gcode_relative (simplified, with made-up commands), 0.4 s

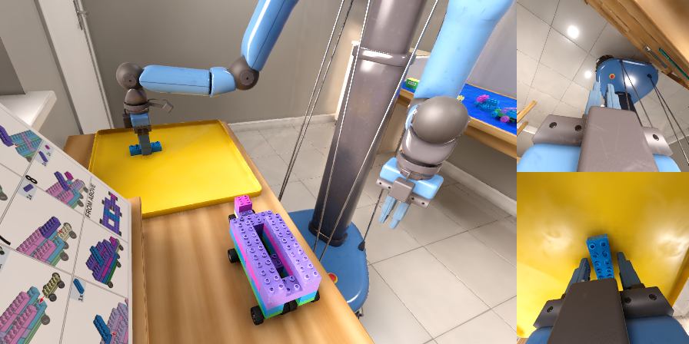R 473 -450 20, 0 0 -100, -35 -94 0, 52. L 292 261 94, 0 0 -100, 0 -100 0, 12. Base. Camera 794 314 472, -63 -53 -57, -68 73 7

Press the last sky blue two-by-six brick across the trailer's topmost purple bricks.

T1 G91 G1 X0.1 Y0.0 Z-0.1 A0.0 B0.0 C0.0 S11.7
